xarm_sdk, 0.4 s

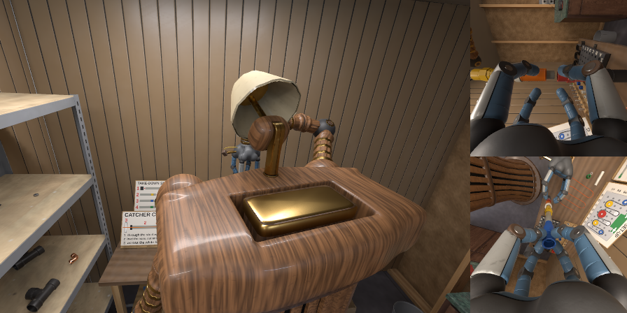R 413 -86 618, 0 0 -100, 77 -63 0, 21, tips 0 -19 177, 20 0 179, 0 22 179, -21 0 179. L 424 -44 265, -27 -96 0, -68 19 -71, 58, tips 0 39 179, 39 0 179, 0 -39 179, -39 0 179. Base. Camera -453 298 1127, 86 -33 -39, -33 -94 5
right.set_servo_cartesian([413.2, -85.5, 618.5, 179.9, -0.1, 50.7])
right.set_gripper_position(93)
right.move_thumb(0.0, -19.0, 177.1)
right.move_index(19.7, 0.5, 178.5)
right.move_middle(-0.4, 22.0, 178.6)
right.move_ring(-21.0, -0.3, 178.9)
left.set_servo_cartesian([424.0, -44.2, 265.2, -89.7, -45.1, 164.0])
left.set_gripper_position(252)
left.move_thumb(0.0, 38.8, 178.6)
left.move_index(39.0, -0.2, 178.6)
left.move_middle(-0.4, -38.6, 178.9)
left.move_ring(-39.1, 0.0, 178.7)
base.move(0.0, 0.0, 0.0)

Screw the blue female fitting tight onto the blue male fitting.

right.set_servo_cartesian([413.8, -78.1, 617.0, 179.2, 0.8, 50.7])
right.set_gripper_position(30)
right.move_thumb(-1.0, 0.0, 165.2)
right.move_index(-13.5, 1.4, 156.4)
right.move_middle(-3.1, -15.1, 152.1)
right.move_ring(16.0, 7.4, 151.9)
left.set_servo_cartesian([424.1, -44.0, 265.2, -89.7, -45.1, 164.0])
left.set_gripper_position(253)
left.move_thumb(0.0, 39.2, 178.6)
left.move_index(39.5, -0.2, 178.5)
left.move_middle(-0.4, -38.2, 178.3)
left.move_ring(-39.0, 0.1, 178.8)
base.move(0.1, 0.2, 0.0)
